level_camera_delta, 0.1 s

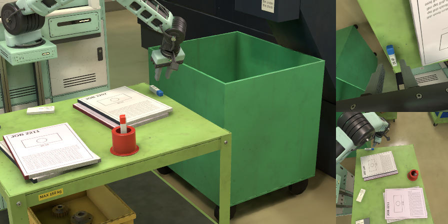R -36 676 1963, -22 87 43, -89 0 -45, 32. Camera 1645, -1 39 92, 100 2 0

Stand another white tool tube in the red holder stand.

R499513503502501500500
